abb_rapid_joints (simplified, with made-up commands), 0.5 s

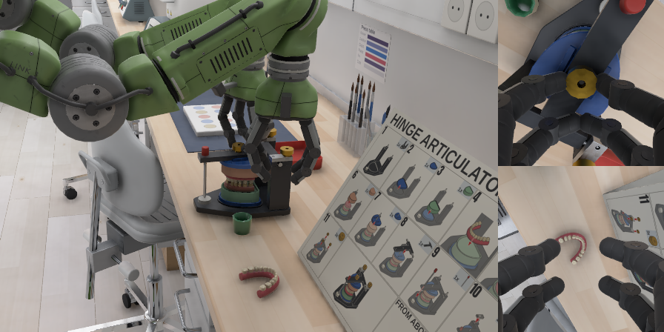R joints -4 -27 77 68 105 165 131, 441 -169 1032, 0 0 -100, 93 -36 0, 31, tips 18 -24 146, 18 23 147, -18 23 147, -18 -23 147. L joints -20 -15 60 69 117 152 76, 452 65 987, 0 0 -100, -49 87 0, 18, tips 18 17 147, 18 -17 146, -18 -6 142, -18 6 142. Torso joints 816. Base. Camera 150 -924 1396, 27 87 -41, 96 -28 4
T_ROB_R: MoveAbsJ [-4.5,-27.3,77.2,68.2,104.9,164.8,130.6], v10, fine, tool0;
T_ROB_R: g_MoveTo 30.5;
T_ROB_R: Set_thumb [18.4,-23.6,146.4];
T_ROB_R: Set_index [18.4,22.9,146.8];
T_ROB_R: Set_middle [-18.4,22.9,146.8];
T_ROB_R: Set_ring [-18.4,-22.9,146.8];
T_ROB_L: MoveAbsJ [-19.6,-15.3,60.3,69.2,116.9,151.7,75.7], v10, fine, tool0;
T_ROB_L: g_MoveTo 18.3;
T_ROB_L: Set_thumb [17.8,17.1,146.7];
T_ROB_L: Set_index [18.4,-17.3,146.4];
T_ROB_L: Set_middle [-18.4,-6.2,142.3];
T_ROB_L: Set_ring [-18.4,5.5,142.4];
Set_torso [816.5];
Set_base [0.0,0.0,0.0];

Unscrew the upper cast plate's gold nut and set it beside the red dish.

T_ROB_R: MoveAbsJ [-4.5,-26.9,76.1,68.9,104.7,165.0,130.4], v10, fine, tool0;
T_ROB_R: Set_thumb [18.4,-23.8,146.4];
T_ROB_R: Set_index [18.4,23.1,146.7];
T_ROB_R: Set_middle [-18.4,23.1,146.7];
T_ROB_R: Set_ring [-18.4,-23.1,146.7];
T_ROB_L: MoveAbsJ [-19.2,-17.0,56.2,77.1,111.0,158.1,137.0], v80, fine, tool0;
T_ROB_L: g_MoveTo 3.3;
T_ROB_L: Set_thumb [18.1,1.6,140.5];
T_ROB_L: Set_index [18.4,2.3,137.9];
T_ROB_L: Set_middle [-18.4,1.2,138.5];
T_ROB_L: Set_ring [-18.4,-1.2,138.6];
Set_torso [818.3];
Set_base [0.1,0.0,0.0];
